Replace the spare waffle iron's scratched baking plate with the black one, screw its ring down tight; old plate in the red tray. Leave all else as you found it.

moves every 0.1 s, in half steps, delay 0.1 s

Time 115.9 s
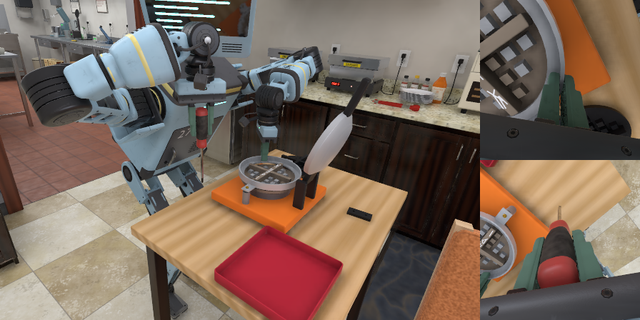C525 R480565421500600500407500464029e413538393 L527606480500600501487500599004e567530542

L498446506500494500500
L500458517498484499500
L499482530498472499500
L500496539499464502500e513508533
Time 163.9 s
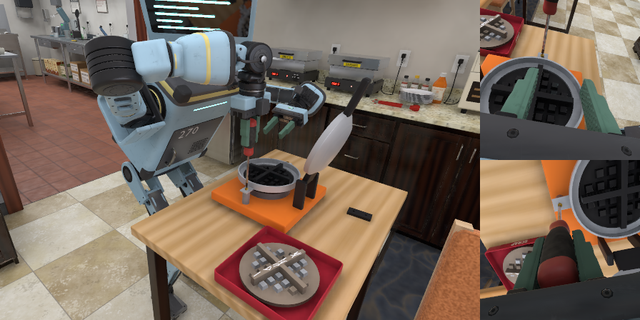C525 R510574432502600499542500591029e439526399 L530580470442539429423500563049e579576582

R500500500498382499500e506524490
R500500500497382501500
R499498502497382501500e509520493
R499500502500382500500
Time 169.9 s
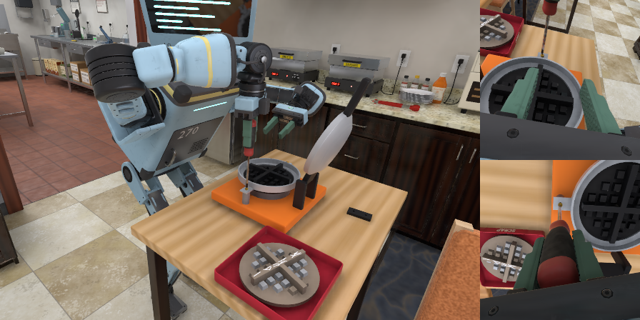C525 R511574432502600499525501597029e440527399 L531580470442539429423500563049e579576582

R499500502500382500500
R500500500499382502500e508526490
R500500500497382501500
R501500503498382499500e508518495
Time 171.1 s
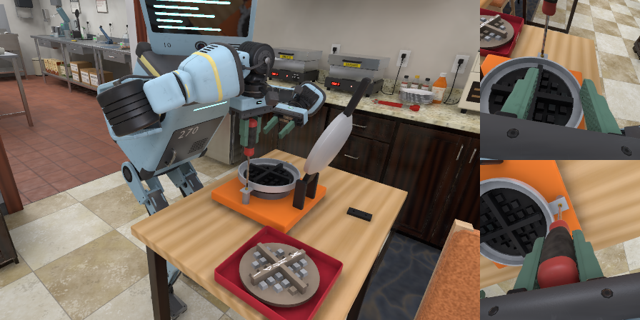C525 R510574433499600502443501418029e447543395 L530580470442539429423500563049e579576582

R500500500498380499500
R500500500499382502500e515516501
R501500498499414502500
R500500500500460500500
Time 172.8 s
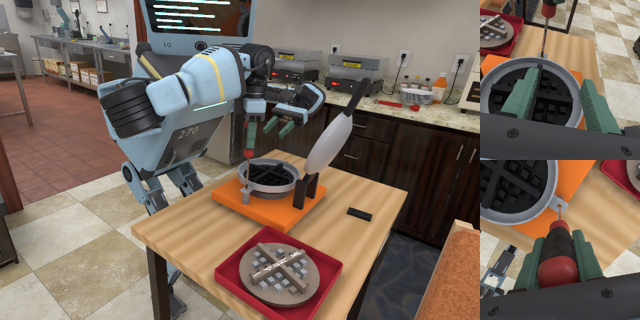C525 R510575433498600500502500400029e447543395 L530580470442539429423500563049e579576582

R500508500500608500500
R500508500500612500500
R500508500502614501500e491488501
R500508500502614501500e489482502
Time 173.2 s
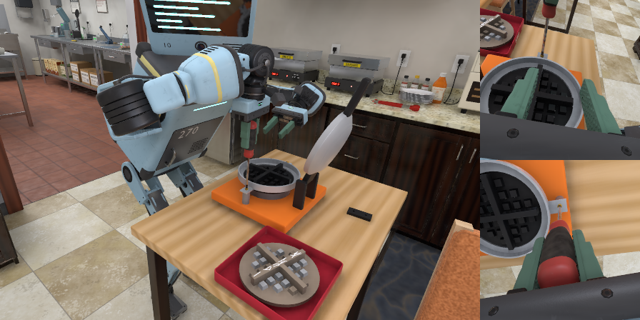C525 R510575433499600502437501423029e446542394 L530580470442539429423500563049e579576582

R500508500500614500500e489482502
R502508501500612500500e490484503
R503508499502612501500e492484503
R503508499502614501500e490480505
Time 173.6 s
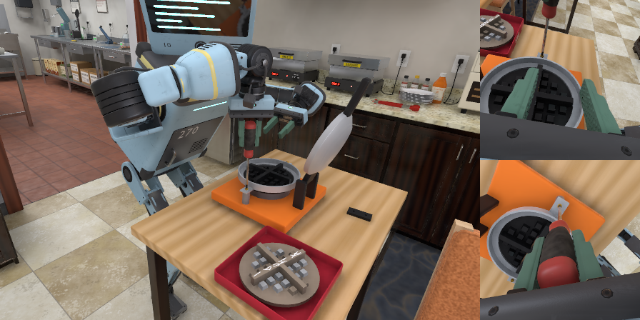C525 R510575433501600502400501507029e443537395 L530580470442539429423500563049e579576582

R501508498502614501500e492480505
R500508500500614500500e492480505
R501508498500614500500e493482506
R501508498502612501500e495480509
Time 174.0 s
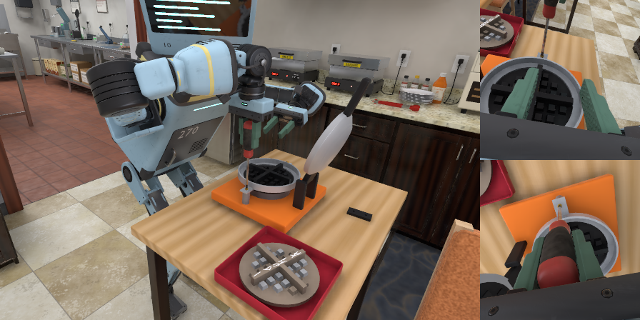C525 R510576433502600501431501573029e441533396 L530580470442539429423500563049e579576582

R501508498501612503500e496478509
R501508498499614502500e498478510
R501508498499614502500e496478509
R501508498502614501500e496476511
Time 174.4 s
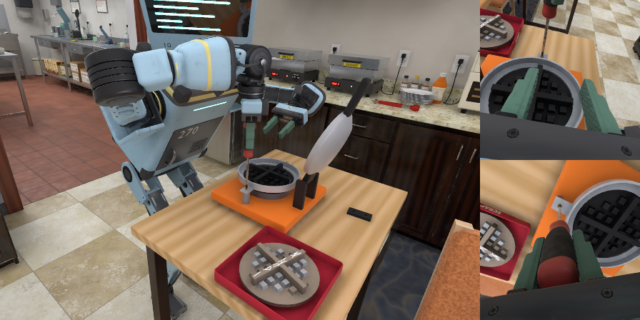C525 R510576432502600499520500598029e440527399 L530580470442539429423500563049e579576582

R499508497502614501500e495474513
R499508497500614500500e497476514
R500506500499612502500e499476515
R501502498501612503500
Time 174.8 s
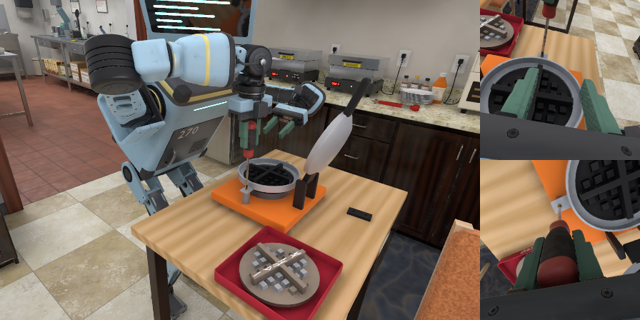C525 R510576432501600498587500550029e439521402 L530580470442539429423500563049e579576582

R499498497502584501500e496474516
R498494499500538500500
R499490502498478499500e500492506
R502494501498422499500e502510494
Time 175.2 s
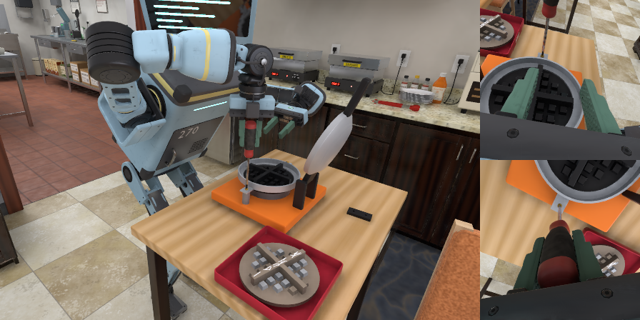C525 R510575432500600498600500507029e438517404 L530580470442539429423500563049e579576582

R502496501498390499500
R500500500500382500500
R500500500499382502500e506526485
R500500500498382499500
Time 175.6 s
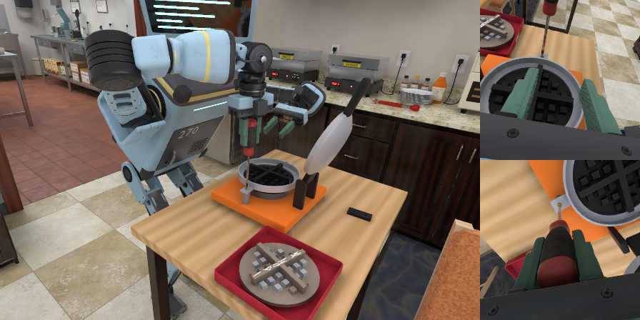C525 R510574432501600499564500577029e439523400 L530580470442539429423500563049e579576582

R501498503498382499500e504522489
R499500502498382499500
R500500500498382499500
R500500500499382502500e508524490
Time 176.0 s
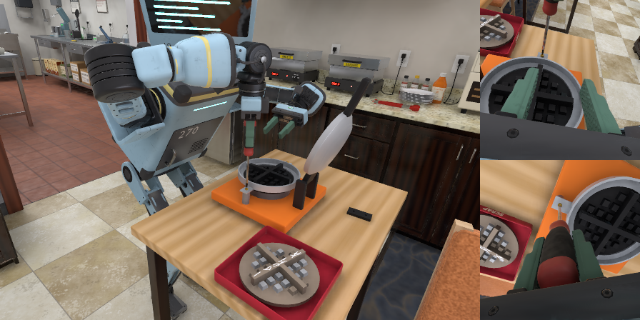C525 R510574432502600500491501600029e440528398 L530580470442539429423500563049e579576582

R500500500499382502500
R499500502498382499500e509522493
R499500502498382499500
R499500502500382500500e510520495
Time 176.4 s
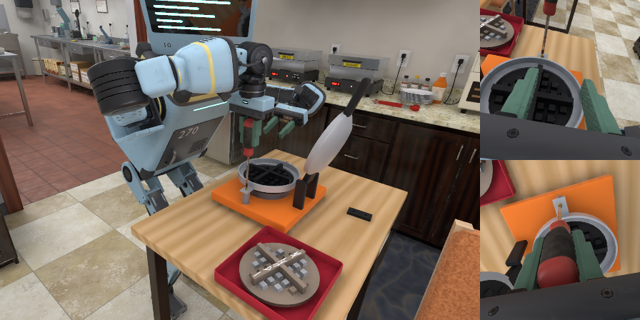C525 R510574433501600501411501546029e442534396 L530580470442539429423500563049e579576582

R500500500500382500500
R500500500498382499500e510522495
R500500500498382499500
R500500500500382500500e511516498
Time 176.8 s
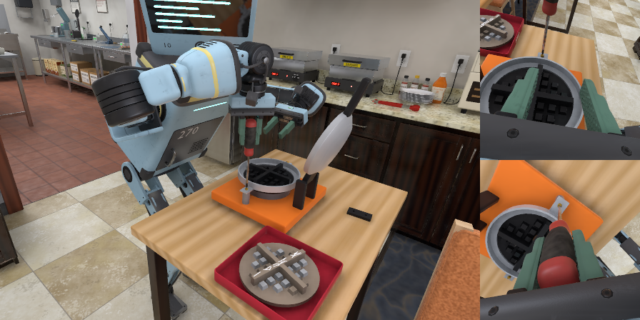C525 R510574433500600502408501460029e445539395 L530580470442539429423500563049e579576582

R501500498500382500500
R498500499498382499500
R500500500498382499500e513516501
R500500500498382499500
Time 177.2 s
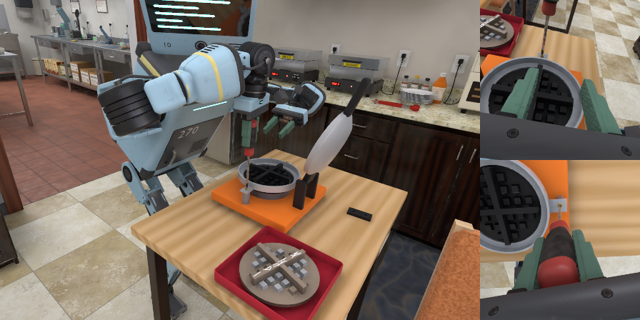C525 R510574433499600501463501407029e447543395 L530580470442539429423500563049e579576582

R500500500499412502500
R500500500500460500500
hold
R500498500500500500500
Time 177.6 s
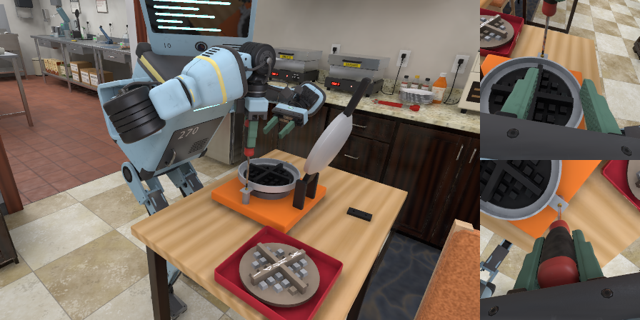C525 R510574433498600500524500403029e449546395 L531580470442539429423500563049e579576582

hold
hold
Re494490500
R500502500
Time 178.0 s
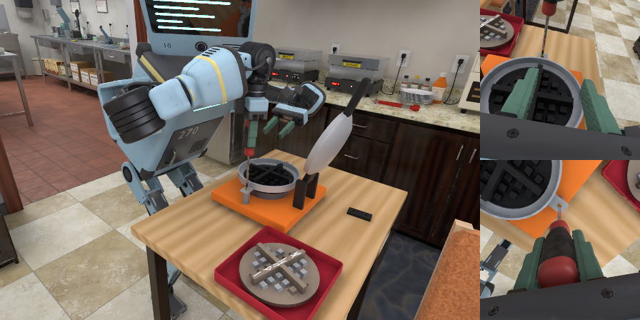C525 R510574433498600500524500403029e449545395 L530580470442539429423500563049e579576582

Re495486502
R500506500
R500506500e492492499
R500510500
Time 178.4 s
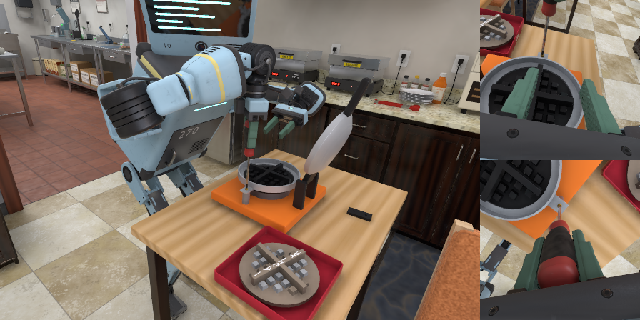C525 R510575433498600500524500403029e448543395 L531580470442539429423500563049e579576582

R500508500500516500500
R500508500500544500500
R500508500502574501500e495488502
R500508500502596501500e489482502
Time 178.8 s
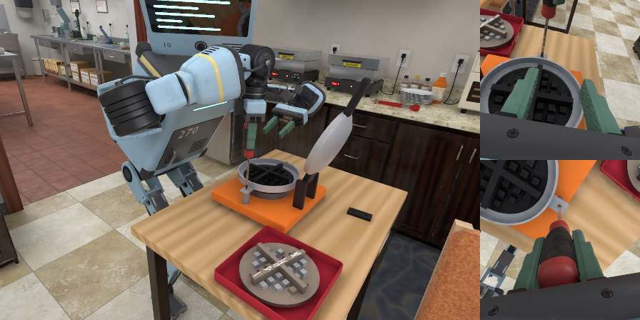C525 R510576433498600500502500400029e446541395 L530580470442539429423500563049e579576582

R500508500502610501500
R500508500502614501500
R500508500502614501500e489484502
R500508500502612501500e488478504
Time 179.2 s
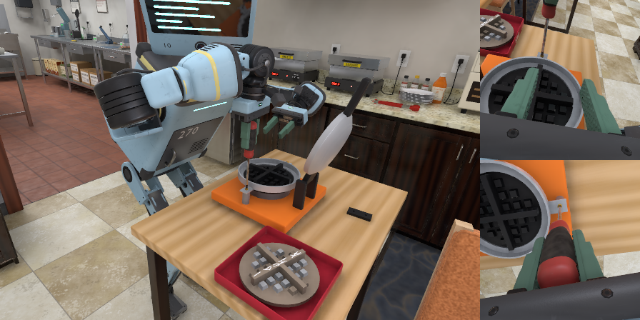C525 R510576433499600502437501423029e445539395 L530580470442539429423500563049e579576582

R502508501502610501500e490484503
R502508501502606501500
R502508501502606501500
R502508501502610501500
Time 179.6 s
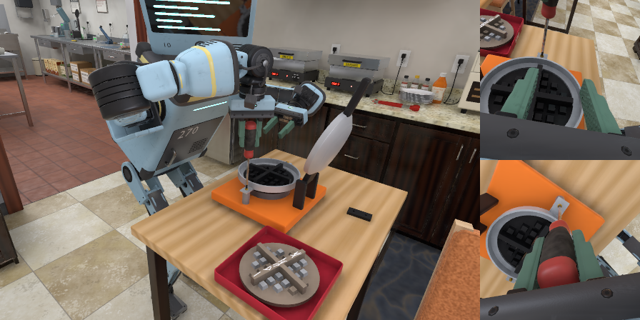C525 R510576433500600502400501494029e442535396 L530580470442539429423500563049e579576582

R502508501500612500500
R502508501500612500500e492482505
R501508498502614501500e490474509
R501508498503614499500
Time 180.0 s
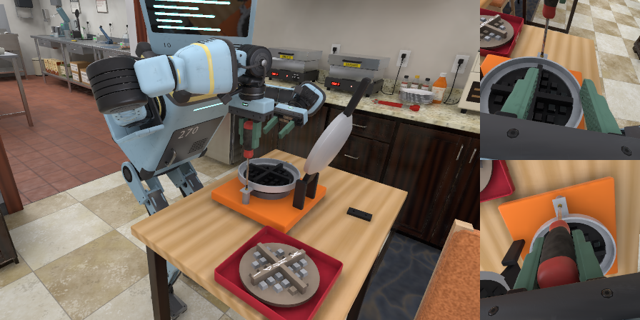C525 R510576433502600501428501569029e441531397 L530580470442539429423500563049e579576582

R501508498500614500500
R503508499500614500500e496476511
R501508498500612500500e495474513
R501508498500612500500e495474513
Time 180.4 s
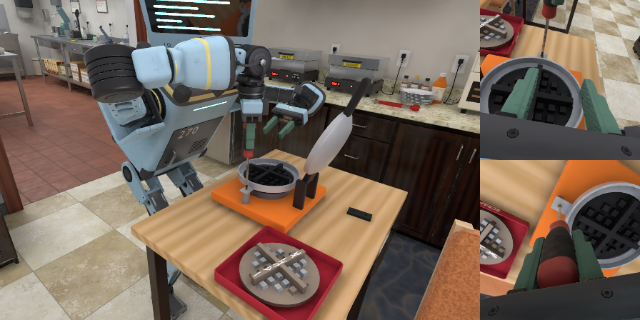C525 R510576433502600500505500600029e439526399 L530580470442539429423500563049e579576582

R501508498500614500500e497476514
R501508498502614501500e498474516
R499506497502614501500e498474516
R499502497500614500500
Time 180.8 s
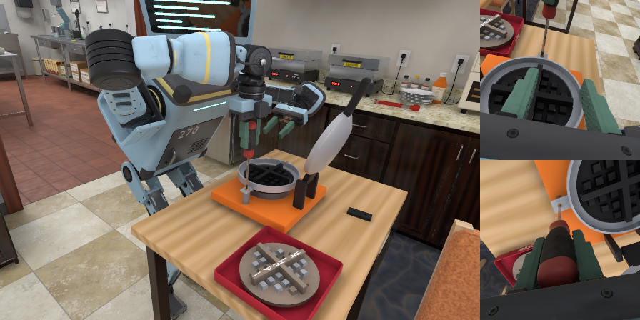C525 R510576432501600498584500554029e438518403 L530580470442539429423500563049e579576582

R498498499500592500500
R500494500499548502500
R500492500499490502500e505512493
R500494500498432499500
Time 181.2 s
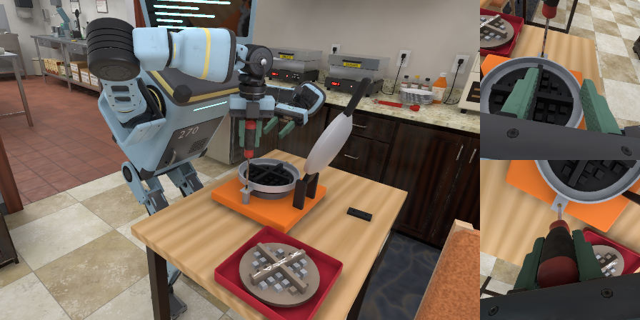C525 R510575432499600498600501506029e438517404 L530580470442539429423500563049e579576582

R501496498498394499500
R500498500500382500500e505530482
R502500501500382500500
R501500503498382499500e505526487
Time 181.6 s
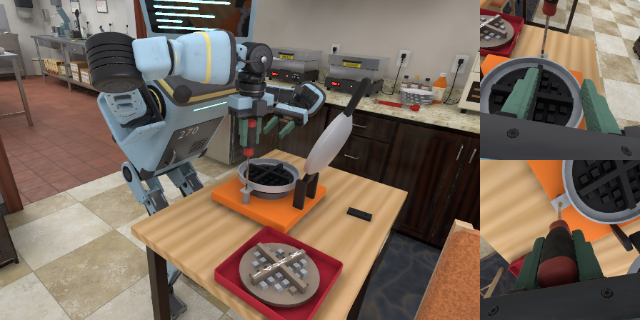C525 R510574432501600498567500574029e439524400 L530580470442539429423500563049e579576582

R499500502498382499500
R500500500497382501500e506522490
R500500500499382502500
R499500502500382500500
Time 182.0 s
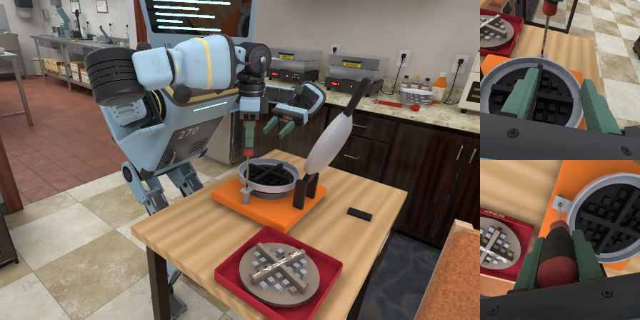C525 R510574432502600499485501599029e441530397 L530580470442539429423500563049e579576582

R499500502500382500500e507524492
R499500502498382499500
R499500502498382499500e510518495
R500500500498382499500
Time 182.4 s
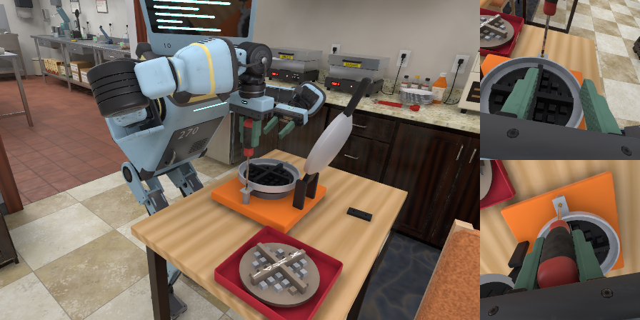C525 R510574433502600502413501550029e442535396 L530580470442539429423500563049e579576582

R500500500500382500500
R500500500499382502500e512522496
R500500500498382499500
R500500500498382499500e511518498
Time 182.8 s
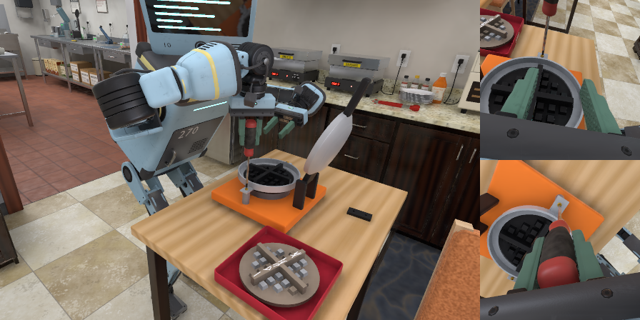C525 R510574433499600502407500464029e445540395 L531580469442539429423500563049e579576582

R498500499500382500500
R501500498500382500500e511514500
R501500498498382499500
R500498500498382499500
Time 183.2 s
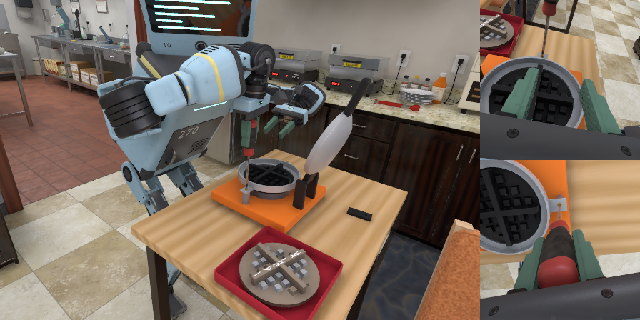C525 R510574432498600501470501405029e448544395 L530580470442539429423500563049e579576582

R500500500500404500500e510510502
R500500500500450500500
hold
hold
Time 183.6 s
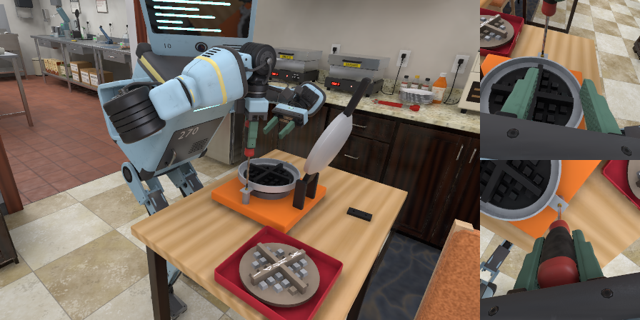C525 R510574433498600500525501403029e449545395 L531580470442539429423500563049e579576582

hold
R500502500
R500504500e494490500
R500506500e495484502
R500504500e495486502
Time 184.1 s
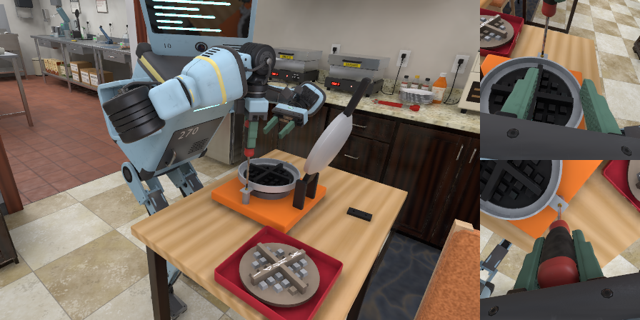C525 R510575433498600500524501403029e448544395 L530580470442539429423500563049e579576582

R500510500
R500514500500504500500
R500512500500528500500
R500512500502556501500
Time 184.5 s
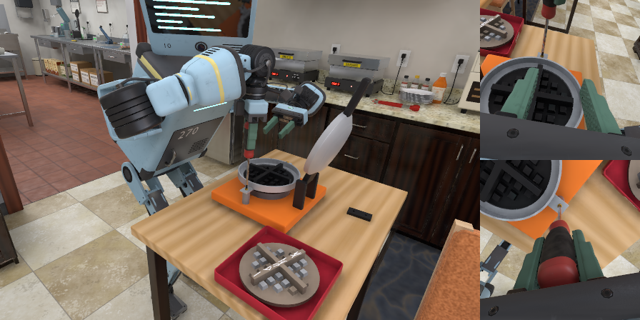C525 R510576433498600500523500403029e447543395 L530580470442539429423500563049e579576582

R501512498502580501500
R500512500502598501500
R502512501502608501500
R502512501502612501500e490492498
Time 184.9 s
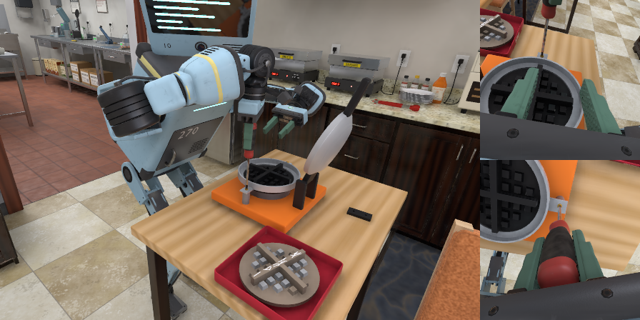C525 R510576433499600501459501409029e446542394 L530580470442539429423500563049e579576582

R502512501502614501500e487486499
R502512501502614501500e485482501
R502512501502614501500e487484501
R502512501502614501500e489490500
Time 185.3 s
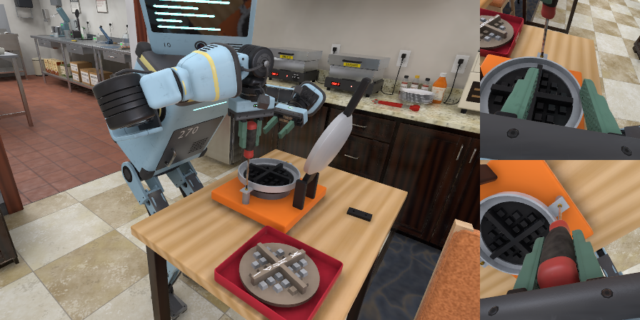C525 R510576433500600502404501471029e443537395 L530580470442539429423500563049e579576582

R503512499502614501500e489490500
R503512499502614501500e489484502
R503512499500614500500e488480504
R500512500500612500500e490482505
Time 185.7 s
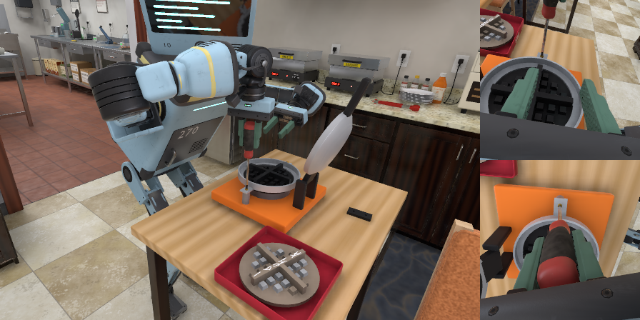C525 R510576433501600502410500544029e442535396 L530580470442539429423500563049e579576582

R501512498500612500500e492482505
R501512498502614501500e493482506
R501512496502614501500e495480509
R501512498500614500500e496480509
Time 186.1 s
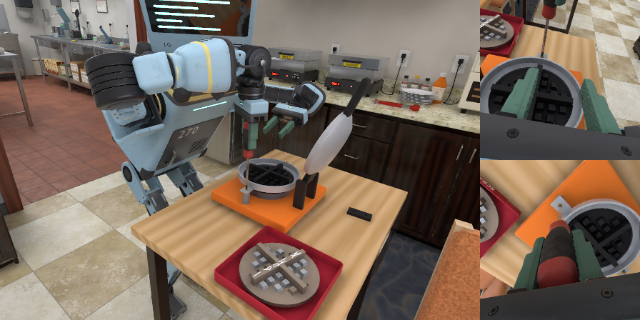C525 R510576433503600500483500599029e440528398 L530580470442539429423500563049e579576582

R501512498500614500500e498478512
R501512498500614500500e498476512
R501514496502614501500e499478513
R501514496502612501500e499478513
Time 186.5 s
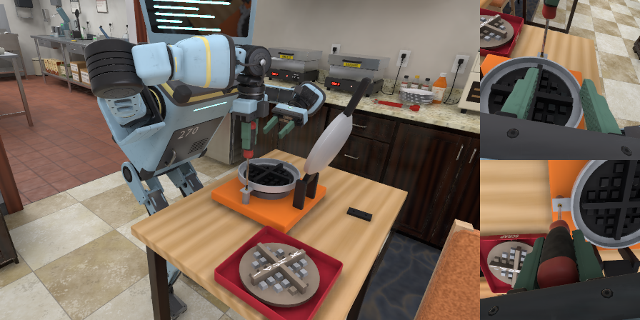C525 R510576432502600498555501584029e439524400 L530580470442539429423500563049e579576582

R499514497500612500500e499476515
R499514497499608502500e499478515
R499514497499572502500e501488509
R501514498499528502500e501496503
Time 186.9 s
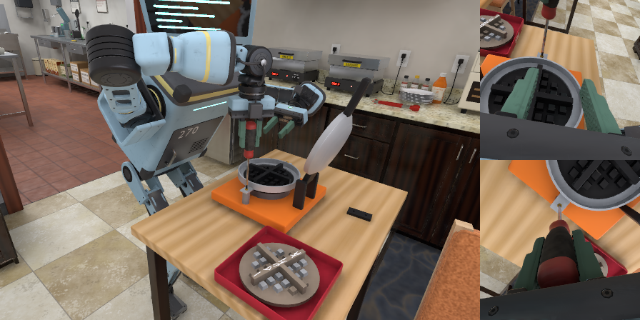C525 R510576432500600498599500517029e438519403 L530580470442539429423500563049e579576582

hold
hold
R499506497
R499498497e500510494
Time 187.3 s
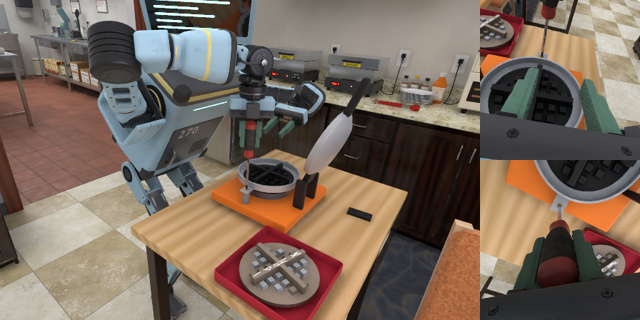C525 R510576432500600498600500504029e438518404 L530580470442539429423500563049e579576582

R499494497
R498490499500492500500
R499490502498452499500
R502496501498406499500e504518489
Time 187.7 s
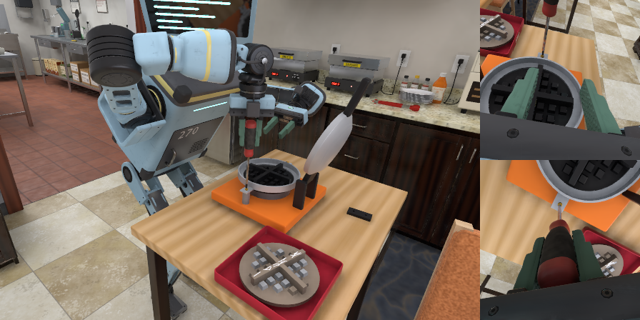C525 R510575432500600498599500511029e438519403 L530580470442539429423500563049e579576582

R503500499498386499500
R502500501500382500500
R499500502499382502500e505526487
R499500502497382501500
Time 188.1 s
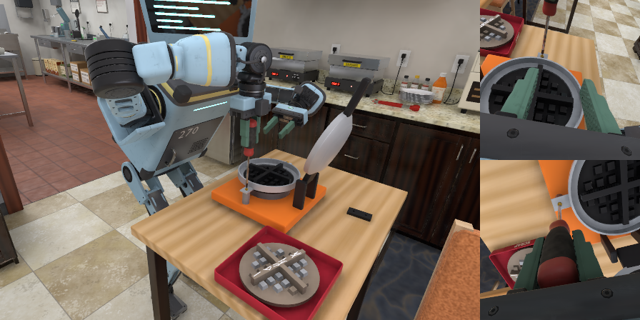C525 R511574432502600498557500582029e439525400 L530580470442539429423500563049e579576582

R499500502498382499500e504524489
R500500500500382500500
R500500500500382500500e506526490
R501500503500382500500
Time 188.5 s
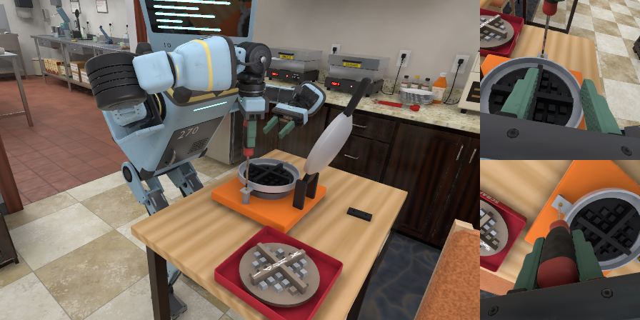C525 R510574432503600501461500592029e441532397 L530580470442539429423500563049e579576582

R499498502498382499500e508518495
R500500500498382499500
R500500500498382499500
R500502500497382501500e512520496
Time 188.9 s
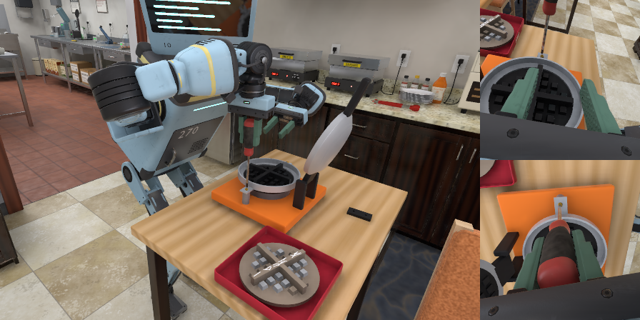C525 R510574433502600502404501527029e443537395 L530580470442539429423500563049e579576582

R499500502498382499500
R499500502500382500500e511518498
R498500499500382500500
R499500497500382500500e515520499
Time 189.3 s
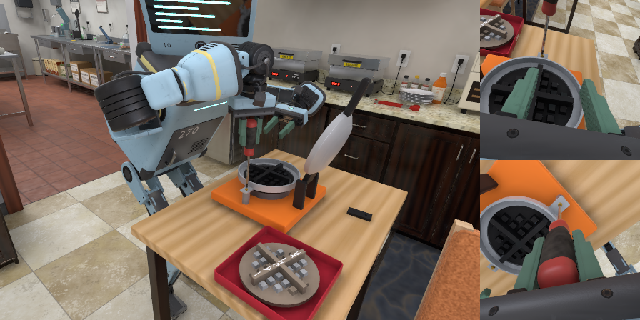C525 R510574433499600503418501442029e446541395 L530580470442539429423500563049e579576582

R501500498498382499500
R500500500498382499500e513514501
R500500500498380499500
R500498500500388500500
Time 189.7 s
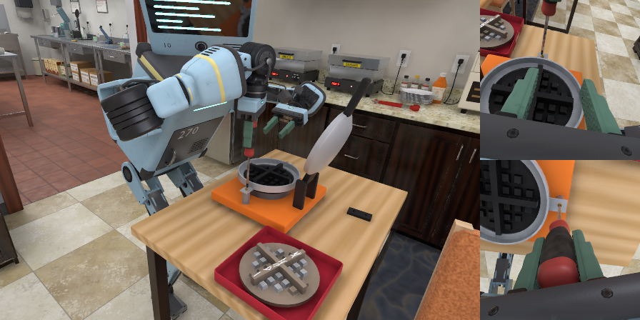C525 R510574433498600501483501401029e448544394 L530580470442539429423500563049e579576582

R500500500499432502500e506508500
R500500500500476500500
hold
hold
